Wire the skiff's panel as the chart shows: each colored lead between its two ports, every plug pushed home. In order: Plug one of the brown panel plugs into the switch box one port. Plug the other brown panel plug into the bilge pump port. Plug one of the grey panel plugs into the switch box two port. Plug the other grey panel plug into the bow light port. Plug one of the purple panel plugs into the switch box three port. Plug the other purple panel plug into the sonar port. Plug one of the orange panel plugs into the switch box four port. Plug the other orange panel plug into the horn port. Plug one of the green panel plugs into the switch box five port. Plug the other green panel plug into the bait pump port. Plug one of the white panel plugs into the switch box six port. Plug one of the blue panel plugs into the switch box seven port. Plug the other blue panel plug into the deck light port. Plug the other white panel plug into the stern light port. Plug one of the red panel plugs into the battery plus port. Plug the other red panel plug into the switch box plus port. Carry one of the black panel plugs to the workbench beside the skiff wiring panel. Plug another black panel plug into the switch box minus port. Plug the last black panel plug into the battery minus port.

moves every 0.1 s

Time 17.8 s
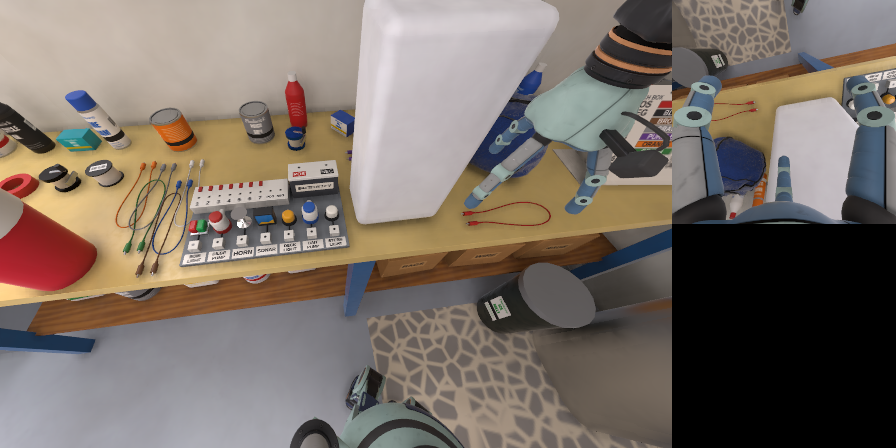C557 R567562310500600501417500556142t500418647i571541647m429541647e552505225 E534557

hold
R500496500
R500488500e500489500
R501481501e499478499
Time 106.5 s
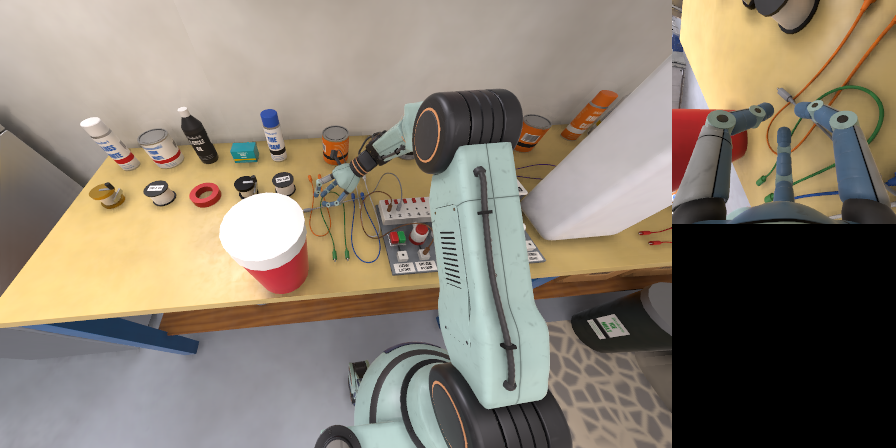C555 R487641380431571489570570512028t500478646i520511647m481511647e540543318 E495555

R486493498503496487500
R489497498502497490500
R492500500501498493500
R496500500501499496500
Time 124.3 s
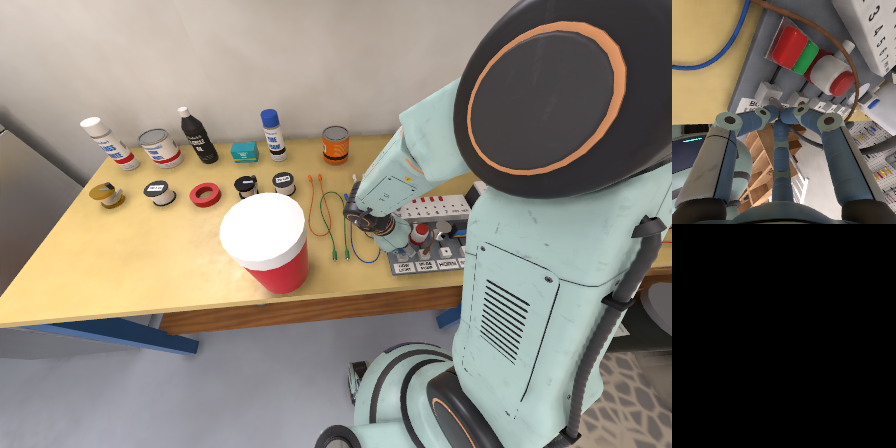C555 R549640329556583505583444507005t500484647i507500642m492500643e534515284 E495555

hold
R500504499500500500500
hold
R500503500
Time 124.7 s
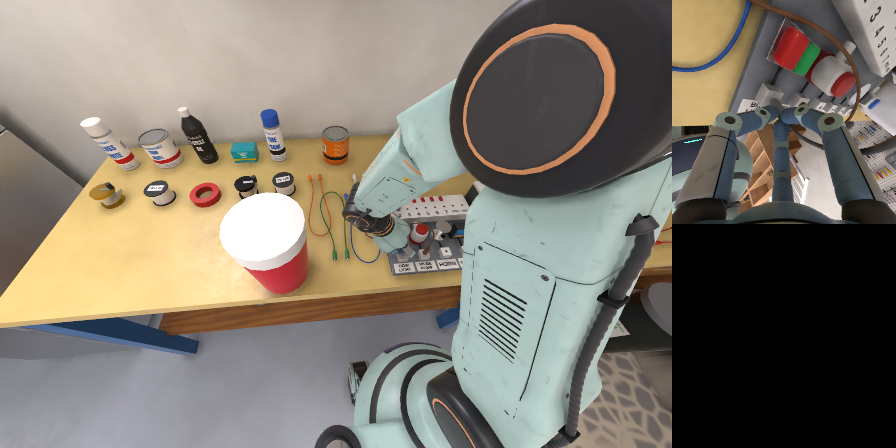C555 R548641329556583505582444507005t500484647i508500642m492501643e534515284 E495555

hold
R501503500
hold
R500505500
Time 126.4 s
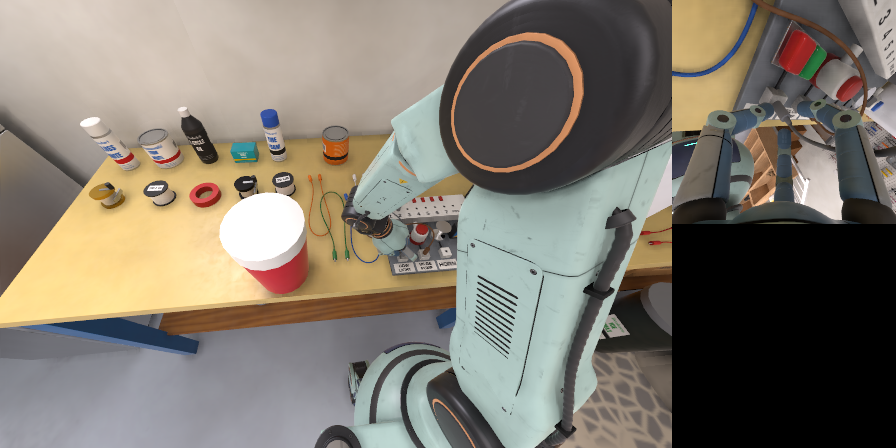C555 R548642329556583505583444507031t500478647i521512647m479513647e533516286 E495555

R494489500
R491481499501501500500
R489473499501503500500
R491466502504507500500
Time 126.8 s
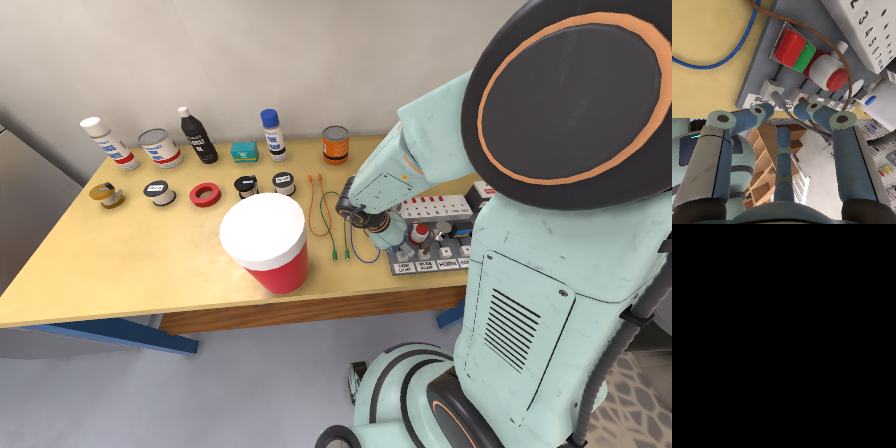C555 R544634328556583505583444505027t500478647i518511646m481511647e535513280 E495555

R498462505508512500500
R509462511513519501500
R519465516516524501500
R528471521517527501500i501500500
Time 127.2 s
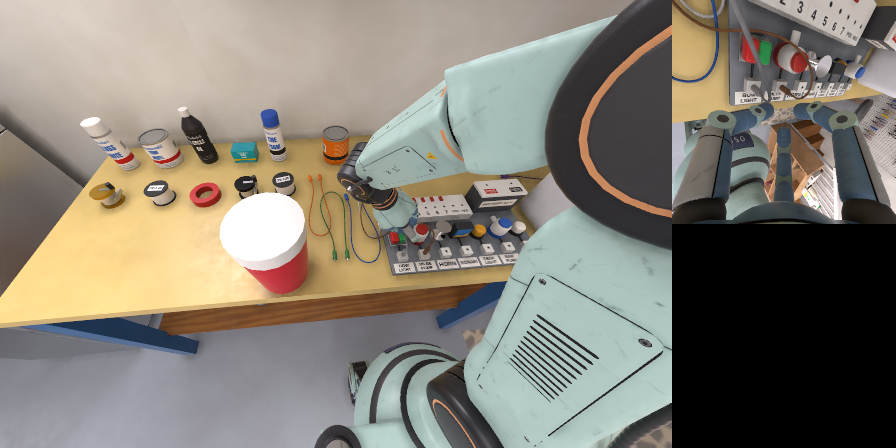C555 R547618333556583505581447473027t500478647i518511646m481511647e541508271 E495555

R533477525518527501500
R536482527519527500500
R538486528519528500500
R538490529519528501500
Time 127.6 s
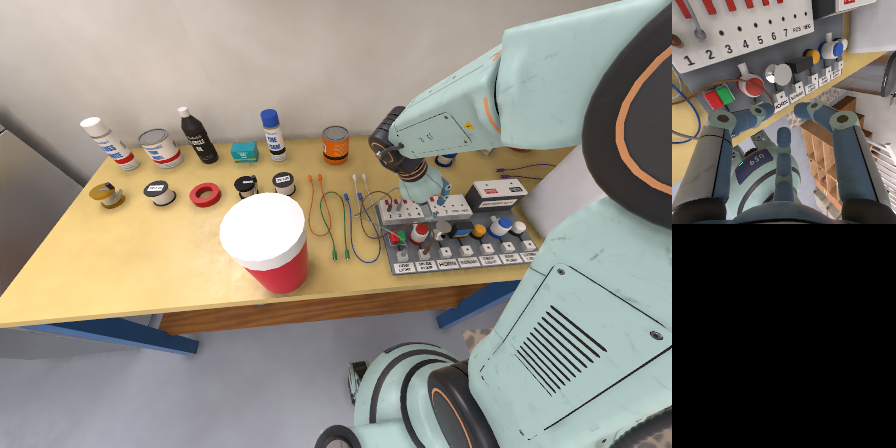C555 R563609344556583504561463430028t500478647i519511646m481511647e545508272 E495555

R539492529519527501500
R539493529519527500500
R539495530519527500500
R539497530519527500500
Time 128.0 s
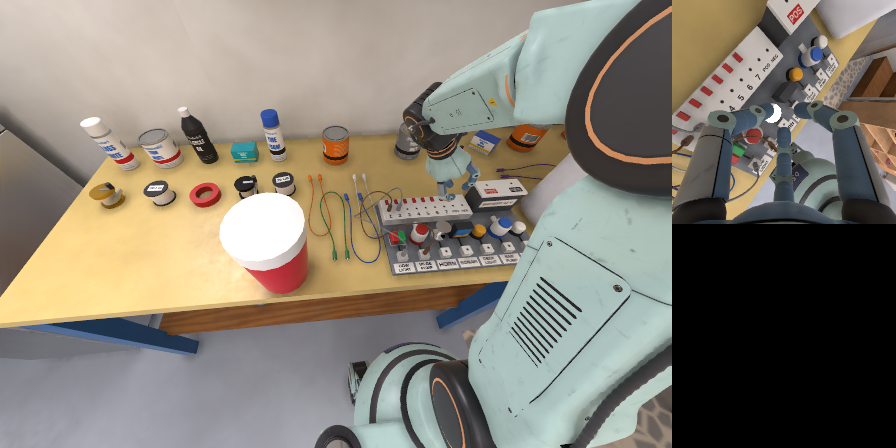C555 R580606357556583504526487404028t500478647i519511646m481511647e549511279 E495555

R540498530519527500500
R540499530519527500500
R540500530519527500500
R540502530519527500500
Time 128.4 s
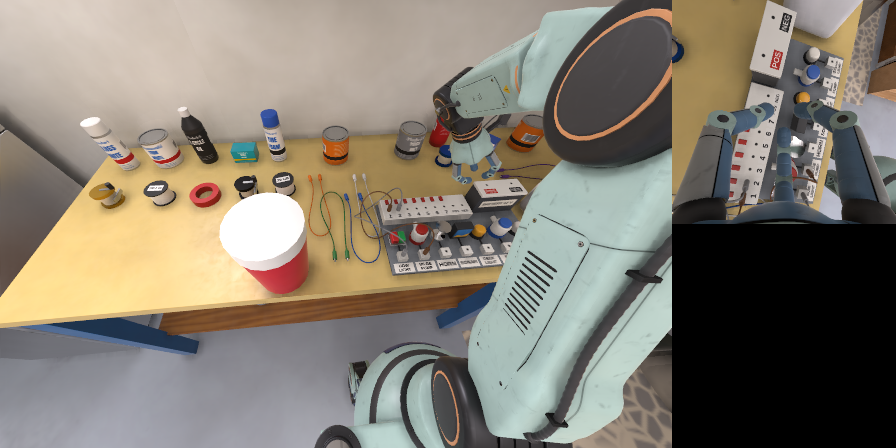C555 R598605369556583503484515402028t500478647i519511646m481511647e554516289 E495555

R539502530519527501500
R539503530519527501500
R540504530520527500500
R540505531520527500500
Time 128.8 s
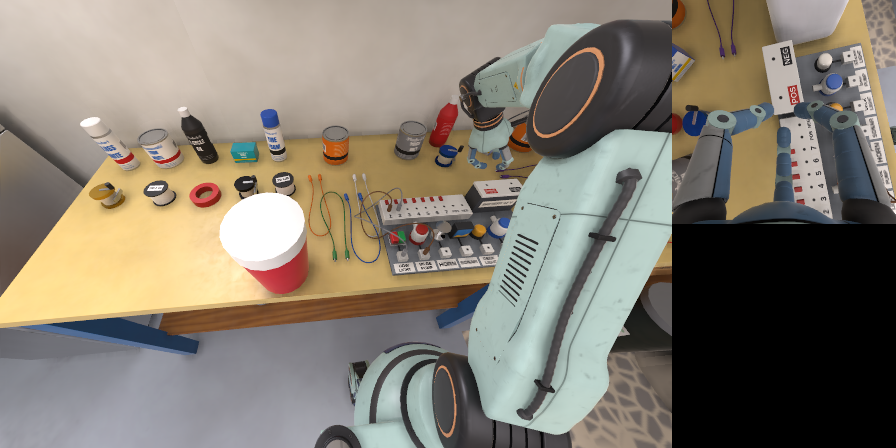C555 R615606382556583503446539425028t500478647i519511646m481511647e562524300 E495555

R540505531519527500500
R540506530519527500500
R539508530519526500500
R535509527518524500500
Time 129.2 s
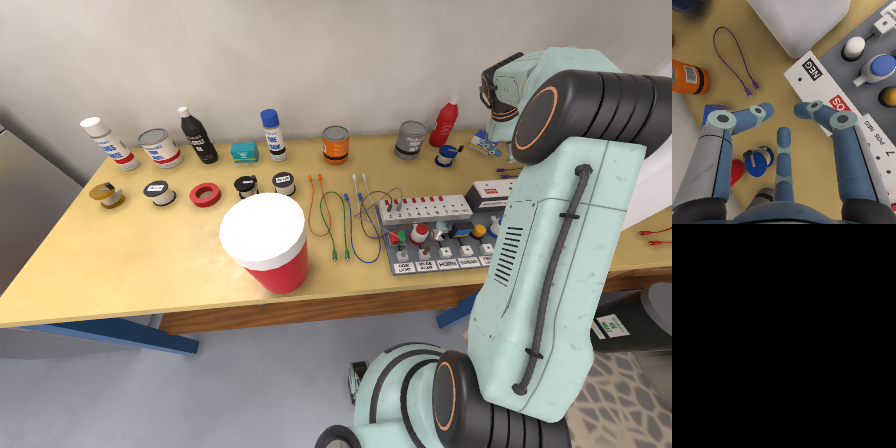C555 R633608395556583503423554466028t500478647i519511646m481511647e571538312 E495555

R529510523515521500500
R521508516511515500500
R512506510507509499500
R505503504
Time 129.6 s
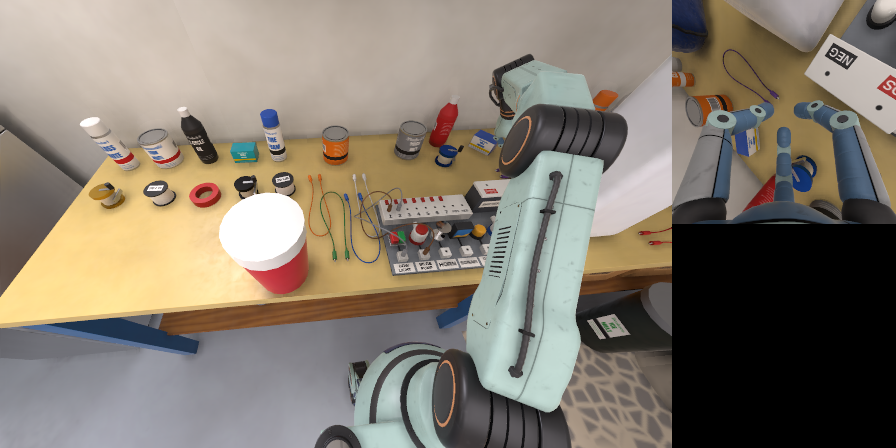C555 R642611402557582503418557495028t500478647i519511646m481511647e577550319 E495555

hold
hold
R500500500500500500500
B503496500
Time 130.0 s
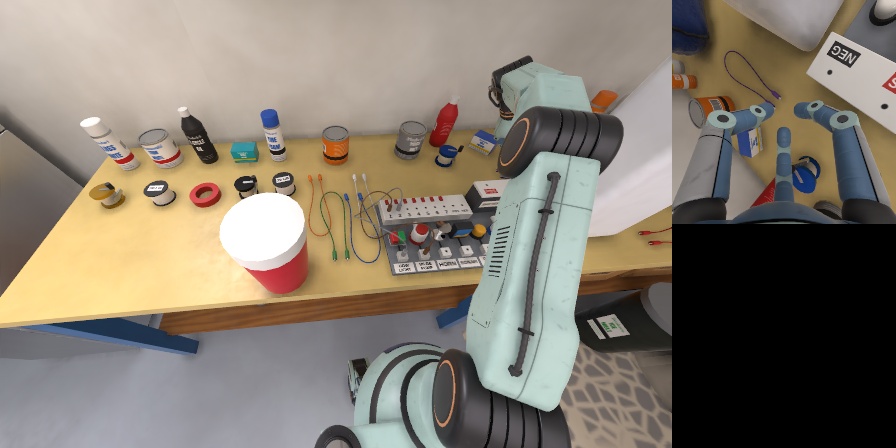C555 R643611402557582503418557496028t500478647i519511646m481511647e577550319 E495555

B509488501
B515479501
B520473501
B522470501
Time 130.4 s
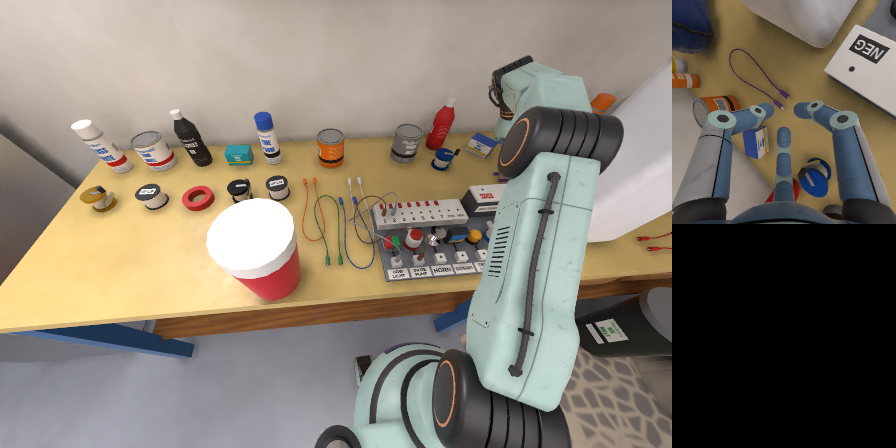C555 R643611402557582503418557496028t500478647i519511646m481511647e577550319 E495555

B522471501
B519475501
B514480501
B508488500
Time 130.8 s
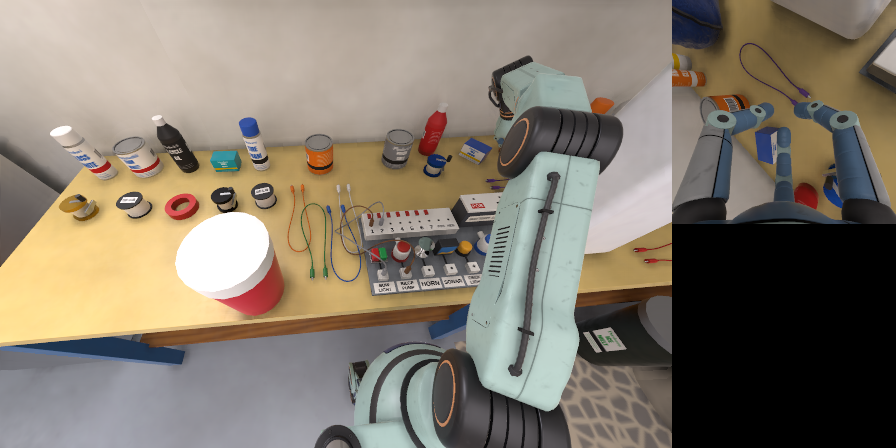C555 R643611402557582503418557496028t500478647i519511646m481511647e577550319 E495555

hold
hold
hold
hold
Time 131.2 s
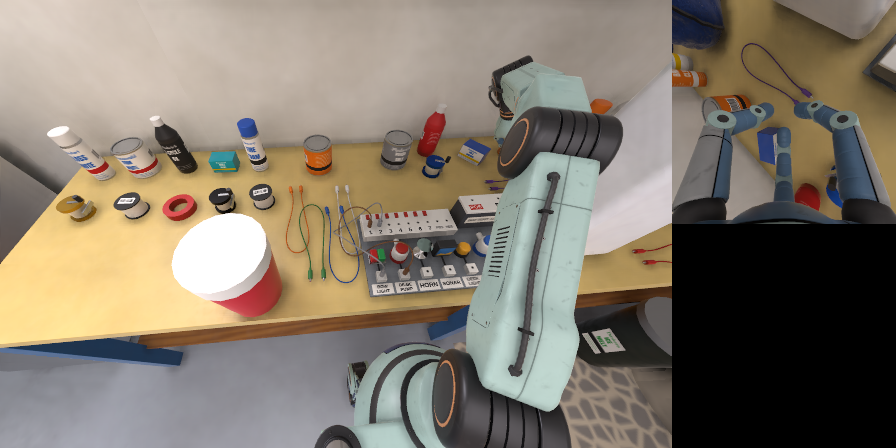C555 R643611402557582503418557496028t500478647i519511646m481511647e578550320 E495555

hold
hold
R500500500
hold
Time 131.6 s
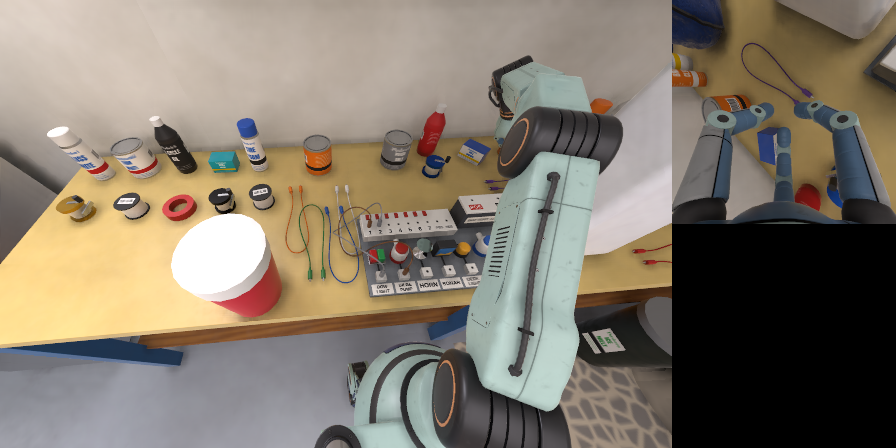C555 R643611402557582503418557496028t500478647i519511646m481511647e577550319 E495555

hold
R500507500
R500515500
R500529500
